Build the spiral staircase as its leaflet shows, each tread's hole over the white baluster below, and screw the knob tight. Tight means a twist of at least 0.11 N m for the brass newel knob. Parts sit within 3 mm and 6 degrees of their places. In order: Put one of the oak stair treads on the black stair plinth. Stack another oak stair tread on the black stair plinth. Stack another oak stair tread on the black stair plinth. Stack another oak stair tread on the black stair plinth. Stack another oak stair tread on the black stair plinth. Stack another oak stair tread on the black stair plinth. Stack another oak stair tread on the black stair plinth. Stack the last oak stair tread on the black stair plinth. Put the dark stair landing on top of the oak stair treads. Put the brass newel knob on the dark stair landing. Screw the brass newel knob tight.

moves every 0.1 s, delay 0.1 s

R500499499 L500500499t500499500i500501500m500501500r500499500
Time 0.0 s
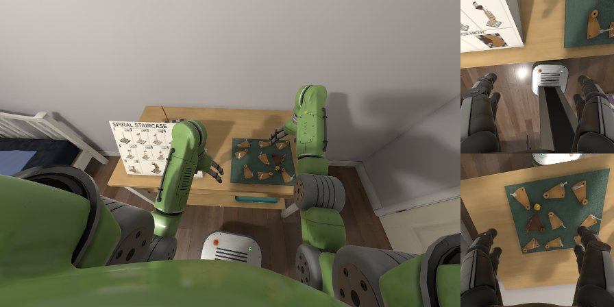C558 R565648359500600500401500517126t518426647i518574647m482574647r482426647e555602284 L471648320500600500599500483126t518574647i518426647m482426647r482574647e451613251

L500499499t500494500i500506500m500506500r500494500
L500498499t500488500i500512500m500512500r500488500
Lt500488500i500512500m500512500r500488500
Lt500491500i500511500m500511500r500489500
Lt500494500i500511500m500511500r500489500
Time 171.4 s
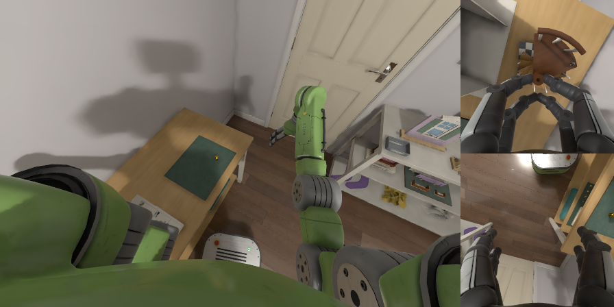C558 R566649359500600500401500517126t518426647i518574647m482574647r482426647e556604285 L339664273496599490402498518011t519515646i518487645m482496647r482505646e415620263

hold
hold
hold
L501500500
L500501500
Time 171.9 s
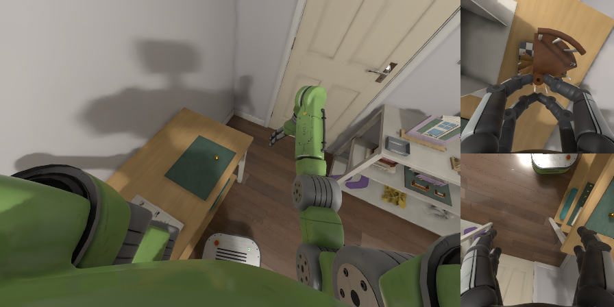C558 R566649359500600500401500517126t518426647i518574647m482574647r482426647e556604285 L340664273496599490402498518011t519515646i518487645m482496647r482505646e415621263

L500502499
L501504499501499500500
L501504499501498500500
L501502499
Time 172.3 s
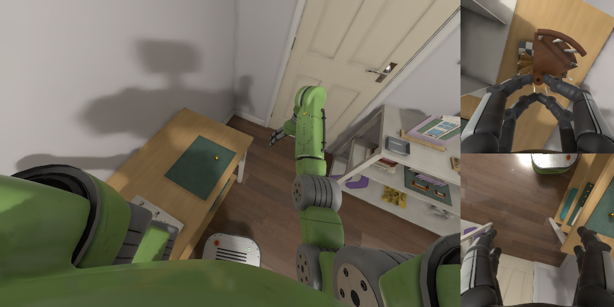C558 R566649359500600500401500517126t518426647i518574647m482574647r482426647e556604285 L340666273497600491401498516011t519515646i518488645m482496647r482505646e415621263

hold
hold
hold
L501504499500498500500t500482492i500523489
L500508499500496500500
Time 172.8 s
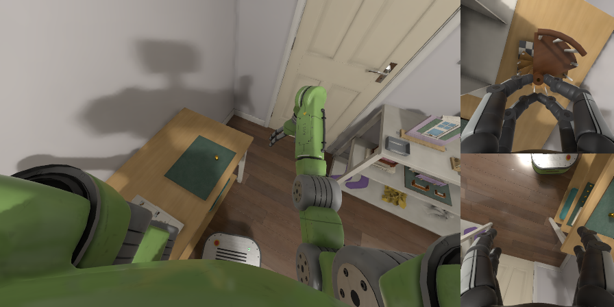C558 R566649359500600500401500517126t518426647i518574647m482574647r482426647e556604285 L340666273497600491401498516011t519515646i518488645m482496647r482505646e415622263

L500509499500496501500
L501511499500497500500
L501507499
L501505499t500487494i500518492m500522488r500479488
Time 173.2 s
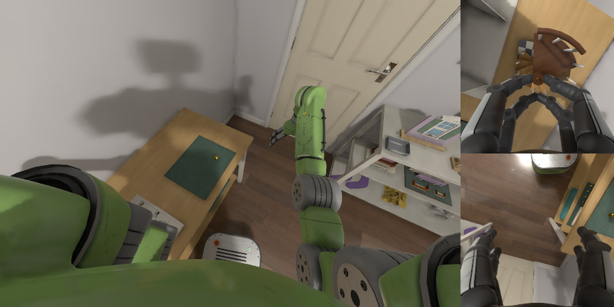C558 R565649359500600500401500517126t518426647i518574647m482574647r482426647e556604285 L339670273497599490401498511011t519515646i518487645m482496647r482505646e415624263

Lt500495499i500507498m500508497r500492497
Lt500501500i500499500m500499500r500501500
Lt500501500m500499500r500501500
Lt500502500i500498500m500498500r500501500
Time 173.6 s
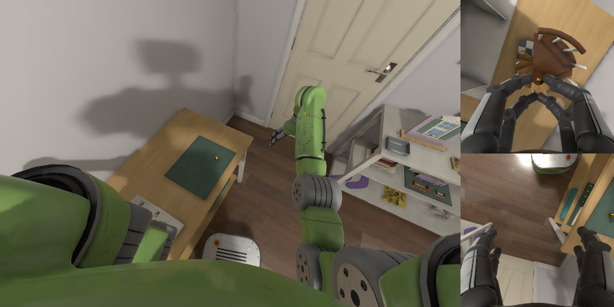C558 R565649359500600500401500517126t518426647i518574647m482574647r482426647e556604285 L339671273497599490401498511014t519517646i518486646m482494647r482507647e415624263

Lt500502500i500498500r500502500
L501500499t500506500i500494500m500494499r500506499
Lt500510500i500492500m500487499r500513499
Lt500511501i500494501m500486500r500512500
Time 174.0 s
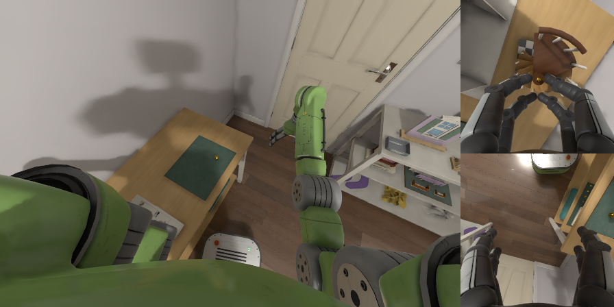C558 R565649359500600500401500517126t518426647i518574647m482574647r482426647e556604285 L339671273497599490401498511021t519520646i518483646m482491647r482511646e415624263

Lt500509501i500497501
Lm500495500
hold
hold
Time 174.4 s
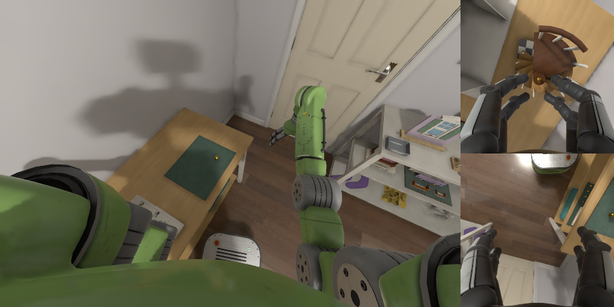C558 R565649359500600500401500517126t518426647i518574647m482574647r482426647e556604285 L339671273497599490401498511035t519530646i518478647m482479647r482521647e415624263

Lt499500500
Lt499498500
Lt500496500
hold
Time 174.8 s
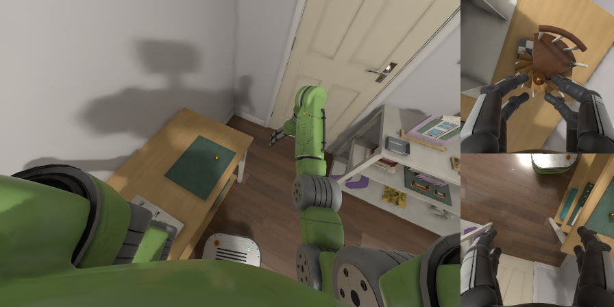C558 R566649359500600500401500517126t518426647i518574647m482574647r482426647e556604285 L339671273497599490401498511036t518530647i518478647m482479647r482521647e415624263

hold
L501484499t500498500i500499500m500498500r500502500
L501469500t500496500
L503458504501501500500t500497500
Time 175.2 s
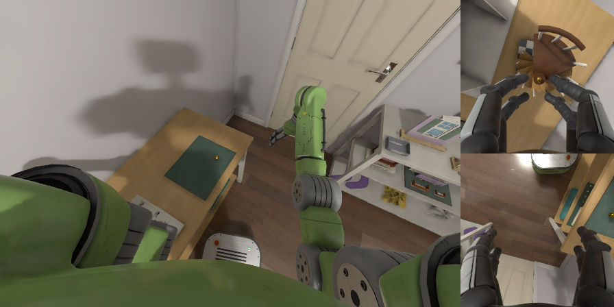C558 R566649359500600500401500517126t518426647i518574647m482574647r482426647e556604284 L339667273497599490401498510032t519526647i518478647m482478647r482522647e415621263

L507456511501503500500
L514467526500507499500
L520484539500510499500
L524496546500512499500
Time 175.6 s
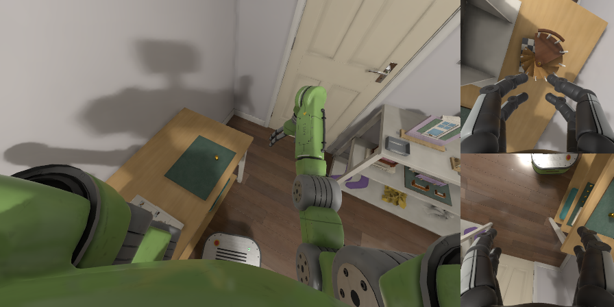C558 R566649359500600500401500517126t518426647i518574647m482574647r482426647e556604285 L343652282496600491402498518030t518523646i518477647m482477647r482523647e416614267

L526501547500513499500
L530505544501514498500
L533507539501514498500
L538510534501514499500
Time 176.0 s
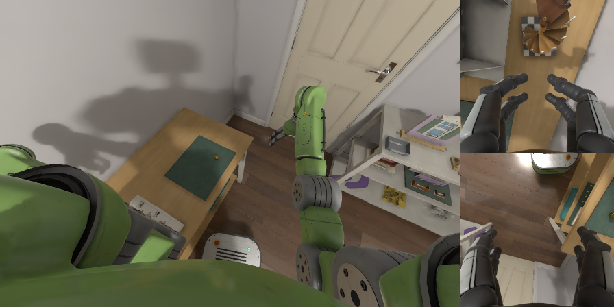C558 R565649359500600500401500517126t518426647i518574647m482574647r482426647e556604284 L355653301496600492407499537030t518523646i518477647m482477647r482523647e423615271

L542512531501514499500
L543512530501514499500
L543512530501514499500
L543513529501514498500
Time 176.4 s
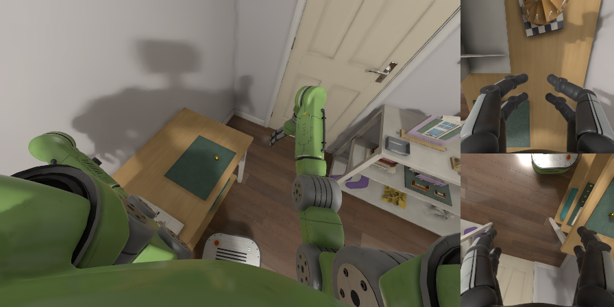C558 R565649359500600500401500517126t518426647i518574647m482574647r482426647e556604284 L372658316495600493417499555030t518523646i518477647m482477647r482523647e432620272

L543514529501514498500
L542513528501514499500
L542513528501514499500
L543513528501514499500
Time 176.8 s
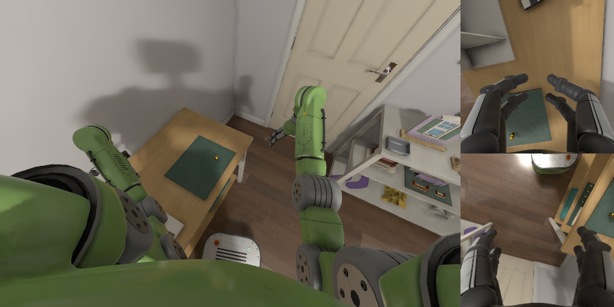C558 R565649359500600500401500517126t518426647i518574647m482574647r482426647e556604284 L391664329495600495430500572030t518523646i518477647m482477647r482523647e439624273

L543513529501514499500
L543513529501514499500
L542513529501514499500
L541513528501515499500
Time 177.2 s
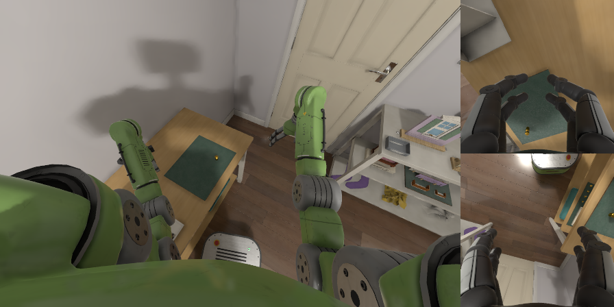C558 R565649359500600500401500517126t518426647i518574647m482574647r482426647e556604284 L409671342494600496447500585030t518523646i518477647m482477647r482523647e443627276

L541512529501515499500
L542512529501514500500
L542512528501514500500
L541512528501514499500
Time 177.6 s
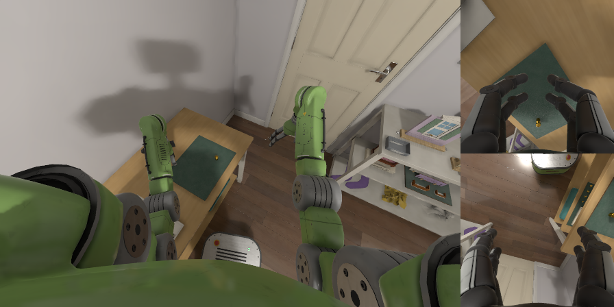C558 R565649359500600500401500517126t518426647i518574647m482574647r482426647e556604284 L427677354494600497467501594030t518523646i518477647m482477647r482523647e447629283

L541513529501514499500
L542513528502514500500
L542513526502514500500
L544513522501514500500
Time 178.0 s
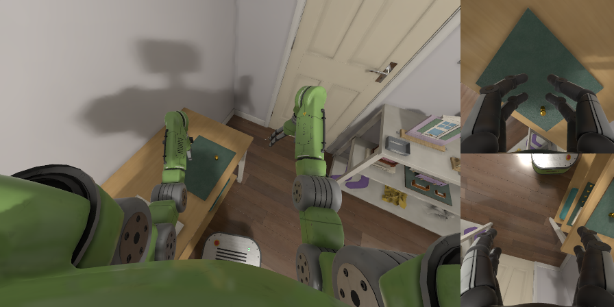C558 R565649359500600500401500517126t518426647i518574647m482574647r482426647e556604284 L445683366493600499487501599030t518523646i518477647m482477647r482523647e452628291

L547514517501513499500
L548514511501513499500
L548514507501512500500
L544513505501511500500
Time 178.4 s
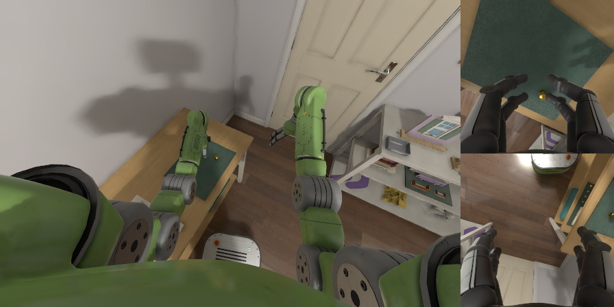C558 R565649358500600500401500517126t518426647i518574647m482574647r482426647e555604284 L465689373493600500507501600030t518523646i518477647m482477647r482523647e459628297

L538512504501510499500
L530510503501507499500
L521509502501505500500
L510505501
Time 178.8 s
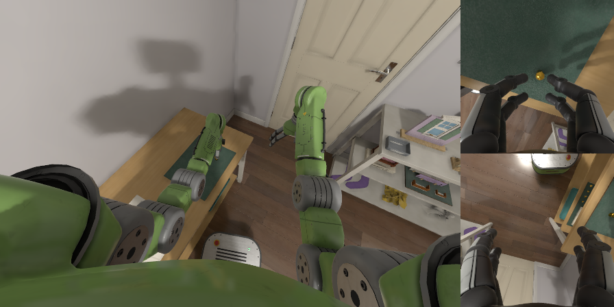C558 R565649358500600500401500517126t518426647i518574647m482574647r482426647e555604284 L480695375493600501520501598030t518523646i518477647m482477647r482523647e465627300

hold
hold
hold
hold
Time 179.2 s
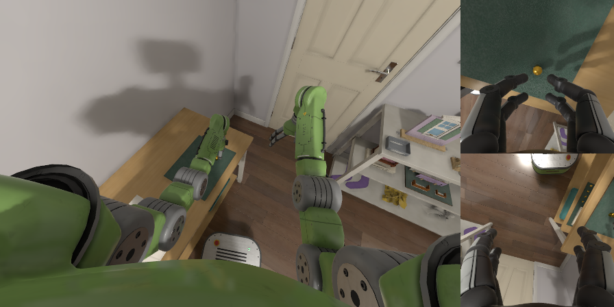C558 R565649358500600500401500517126t518426647i518574647m482574647r482426647e555604284 L482696375493600501521500598030t518523646i518477647m482477647r482523647e465627300

hold
L499499499
hold
L499499499
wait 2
L500504500500497500500
L500509501500495499500
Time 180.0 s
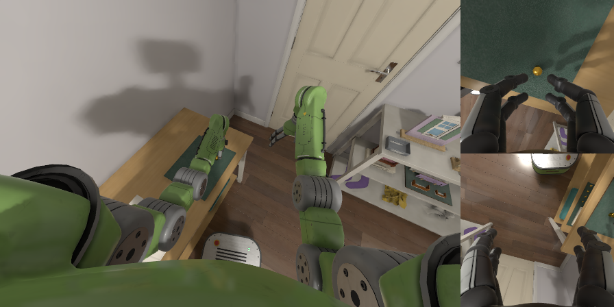C558 R565649358500600500401500517126t518426647i518574647m482574647r482426647e555604284 L482696376493600501521500598030t518523646i518477647m482477647r482523647e465627301

L500516501500495499500
L499521500501497500500
L499520500
L500516499t500498500i500502500m500502500r500498500
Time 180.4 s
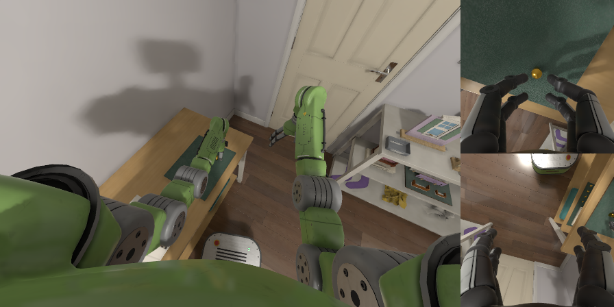C558 R565649358500600500401500517126t518426647i518574647m482574647r482426647e555604284 L482704376493600501515500599030t518523646i518477647m482477647r482523647e465627302

L500512499t500496499i500506498m500506498r500494498
L500508499t500498500i500502500m500502500r500498500
L499503499t500496499i500506498m500506498r500494498
Lt500501501i500499501m500499501r500502501
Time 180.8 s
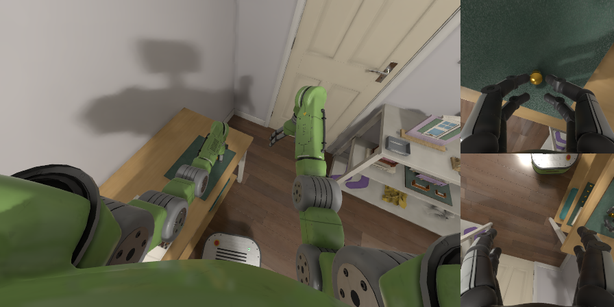C558 R565649358500600500401500517126t518426647i518574647m482574647r482426647e555604284 L482708376493600501515500599024t518520646i518480646m482480646r482519646e466627303

L500500499500500500500i500499501
Lt500499501m500500501r500500501
Lt500495500i500499500m500504500r500496500
Lt500494500r500495500
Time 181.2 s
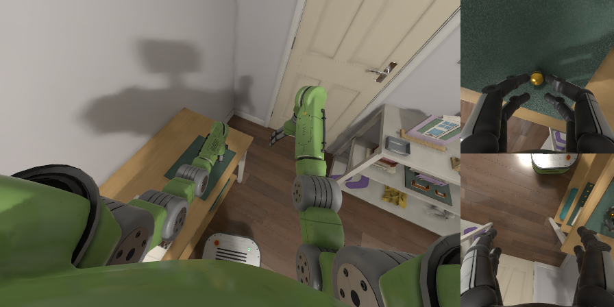C558 R565649358500600500401500517126t518426647i518574647m482574647r482426647e555604284 L482709376493600501515500599025t518520647i518480647m482480646r482520647e466627303

Lt500494500m500505500r500495500
Lt500497500m500504500r500495500
L499499498t500500499m500504500r500495500
Lm500504500r500495500
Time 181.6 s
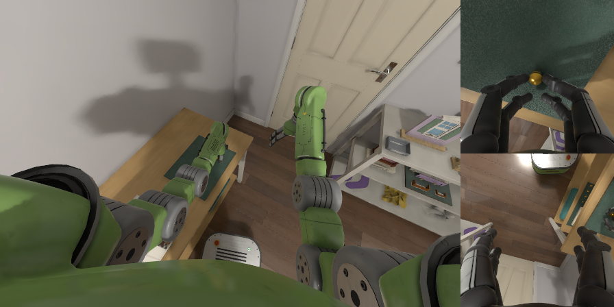C558 R565649358500600500401500517126t518426647i518574647m482574647r482426647e555604284 L482709376493600501515500599020t518514647i518478647m482486646r482514647e466627303

Lm500504500r500495500
Lm500504500r500495500
Lt500501500m500504500r500495500
Lm500504500r500495500
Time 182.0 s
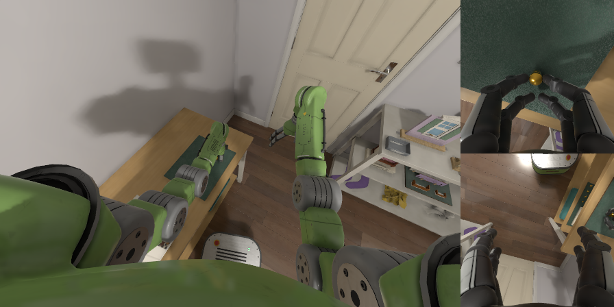C558 R565649358500600500401500517126t518426647i518574647m482574647r482426647e555604284 L482709376493600501515500599021t518516646i518479647m482490646r482508647e466627303

Lm500504500
Lt500497499i500505499m500504498r500495498
Lt500489496i500516495m500515493r500485492
Lt500496500i500504500m500504500r500498499
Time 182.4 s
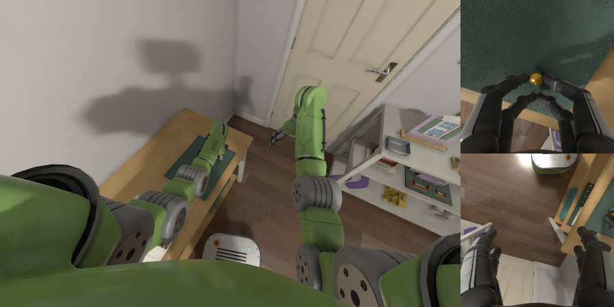C558 R565649358500600500401500517126t518426647i518574647m482574647r482426647e555604284 L482709376493600501515500599020t518516646i518480646m482493647r482506647e466627303

Lt500497499i500506498m500507497r500492497
Lt500490496i500516494m500517492r500482491
Lt500483492i500527488m500526484r500472484
Lt500483492i500527488m500526484r500472483
Lt500482492i500527488m500527484r500472483
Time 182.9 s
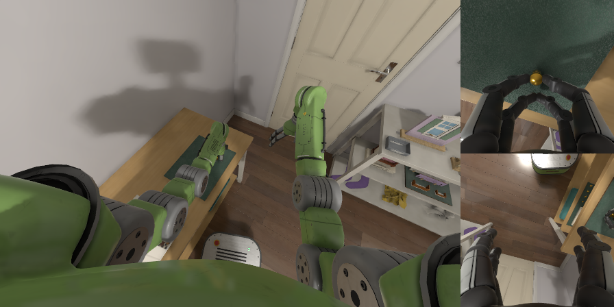C558 R565649358500600500401500517126t518426647i518574647m482574647r482426647e555604284 L482709376493600501515500599015t518514646i518482646m482494646r482504646e466627303

hold
hold
L500484499
L499469498500499500500
L492460494501493500500
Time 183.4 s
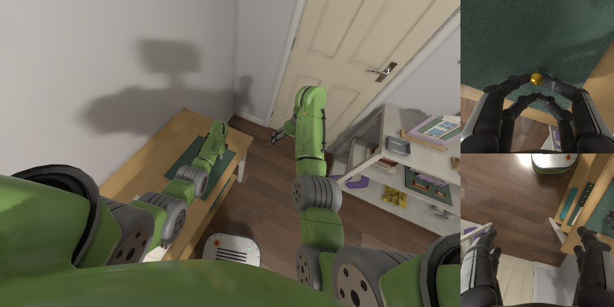C558 R565649358500600500401500517126t518426647i518574647m482574647r482426647e555604283 L482702376493600501514500599015t518514646i518482646m482494646r482504646e465627301

L484459488501487499500
L474465482501479499500
L465473477501472499500
L460480474501468499500
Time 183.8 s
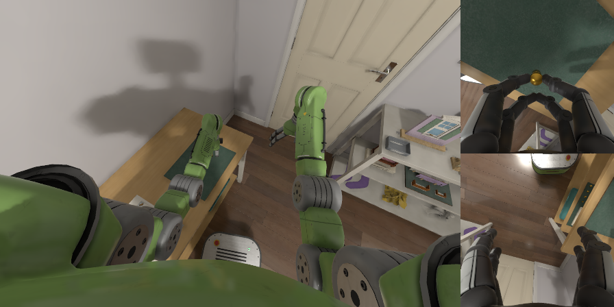C558 R565649358500600500401500517126t518426647i518574647m482574647r482426647e555604284 L471688369494600502485497599015t518514646i518482646m482494646r482504646e460630292

L459482474501467498500
L458484474501467498500
L458485473501467499500
L457485472500467499500
